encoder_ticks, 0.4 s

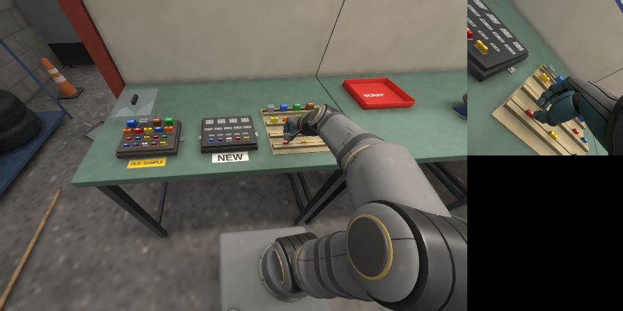R joints -5 -14 -22 126 16 27 -31, 442 -82 56, 10 0 -99, 99 0 10, 13, tips 13 26 105, 20 52 105, 5 52 105. Torso joints 403. Base. Camera 14 152 505, 62 -5 -78, -8 -100 0
1992,1887,1794,3482,2233,2354,1700,13,13,26,105,20,52,105,5,52,105,403,0,0,2048

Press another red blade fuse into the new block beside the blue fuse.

1965,1908,1763,3518,2283,2301,1644,14,13,26,105,20,53,105,5,53,106,403,0,0,2048
